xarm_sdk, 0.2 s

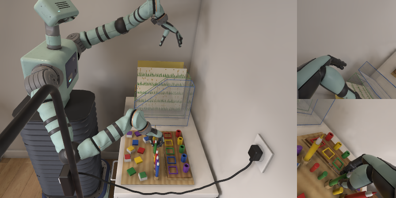R 534 -271 90, 4 0 -100, 100 0 4, 9, tips 13 28 105, 20 49 107, 5 50 106. L 601 36 490, 0 0 -100, -100 0 0, 81, tips 13 10 103, 18 -89 104, 3 -90 105. Camera 444 -965 799, 5 84 -54, 100 -3 5
right.set_servo_cartesian([534.2, -271.4, 90.3, 177.7, 0.0, 90.1])
right.set_gripper_position(92)
right.move_thumb(12.7, 28.2, 105.3)
right.move_index(20.2, 48.9, 106.6)
right.move_middle(5.2, 50.3, 105.5)
left.set_servo_cartesian([601.0, 36.1, 489.6, -180.0, 0.1, -90.0])
left.set_gripper_position(850)
left.move_thumb(12.7, 10.3, 103.3)
left.move_index(17.8, -89.1, 104.3)
left.move_middle(3.4, -89.5, 105.2)

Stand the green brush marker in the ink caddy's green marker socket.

right.set_servo_cartesian([534.6, -271.5, 93.5, 177.7, -0.1, 90.1])
right.set_gripper_position(0)
right.move_thumb(12.6, 31.2, 104.3)
right.move_index(20.2, 44.9, 105.6)
right.move_middle(5.2, 49.3, 105.5)
left.set_servo_cartesian([601.1, 36.1, 489.5, -180.0, 0.1, -90.0])
